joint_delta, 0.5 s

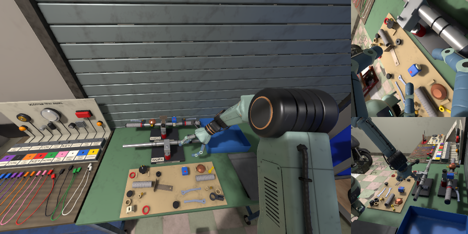R joints 5 31 100 48 65 40, 466 122 174, -12 68 -72, 19 -70 -69, 93, tips 0 -59 147, 45 26 146, -45 26 147. Torso joints 279. Base. Camera 58 207 740, 77 -2 -64, -3 -100 0

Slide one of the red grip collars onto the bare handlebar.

R376411665478289330463t500517497i484491488m516490488 B500500500
